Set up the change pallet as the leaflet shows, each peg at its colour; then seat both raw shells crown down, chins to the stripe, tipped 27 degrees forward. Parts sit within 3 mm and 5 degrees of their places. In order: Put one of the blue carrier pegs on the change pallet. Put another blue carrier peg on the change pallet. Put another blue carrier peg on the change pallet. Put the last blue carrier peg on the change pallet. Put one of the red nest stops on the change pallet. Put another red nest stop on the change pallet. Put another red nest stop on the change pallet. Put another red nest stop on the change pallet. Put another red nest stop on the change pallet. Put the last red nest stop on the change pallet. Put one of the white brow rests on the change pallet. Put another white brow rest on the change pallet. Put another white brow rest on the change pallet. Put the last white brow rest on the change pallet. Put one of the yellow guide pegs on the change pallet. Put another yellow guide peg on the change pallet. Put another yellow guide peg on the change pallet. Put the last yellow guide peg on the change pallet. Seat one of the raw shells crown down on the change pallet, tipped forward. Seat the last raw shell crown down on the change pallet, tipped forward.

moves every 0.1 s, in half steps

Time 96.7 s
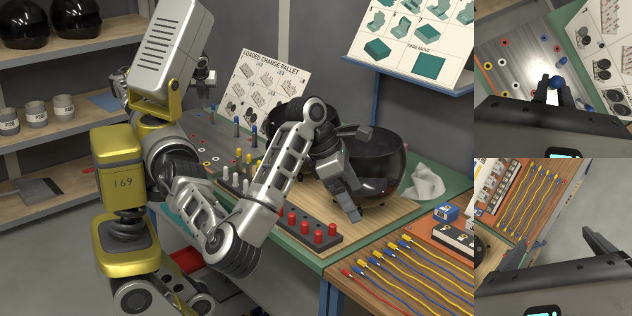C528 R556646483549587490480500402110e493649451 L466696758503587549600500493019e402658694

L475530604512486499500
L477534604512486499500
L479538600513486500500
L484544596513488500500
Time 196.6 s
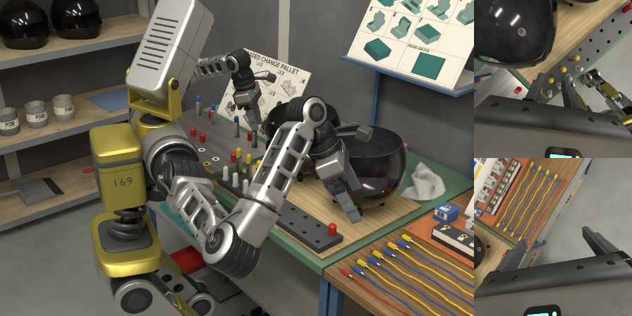C528 R556646483549587490480500402110e493649451 L514679644527596493469502405035e452652696

L540508392495496491500
L544512394495494491500
L545518396497494492500
L549522398497496492500
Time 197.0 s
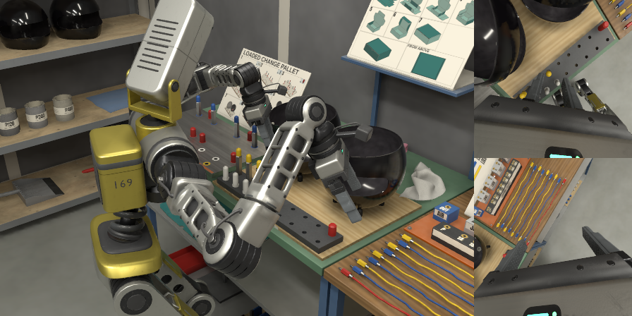C528 R556646483549587490480500402110e493649451 L523681621533594492473502404035e473652686

L553526400495496491500
L556530403497494490500
L558534406497494490500
L562538411497496490500
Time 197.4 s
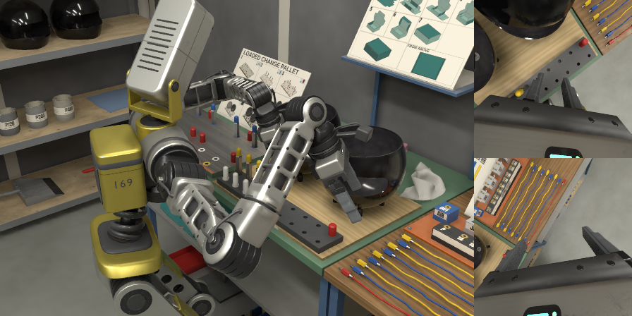C528 R556646483549587490480500402110e493649451 L535688600539592492477501403035e489654670

L564544417495496491500e549516423
L567548420497494492500e542516427
L569554426498494491500
L571558432497496490500
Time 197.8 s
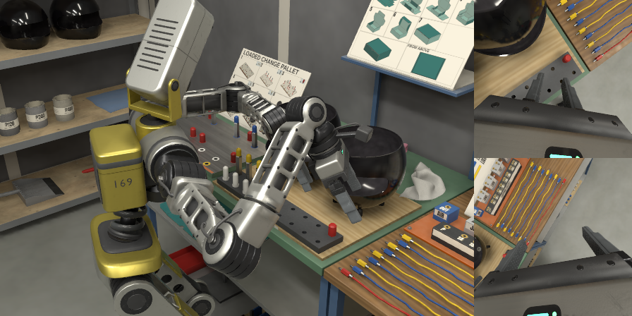C528 R556646483549587490480500402110e493649451 L549698582544589492481501402035e499658654

L572562439497496490500
L569568449498494491500
L554562465498496494500
L536548482499498496500
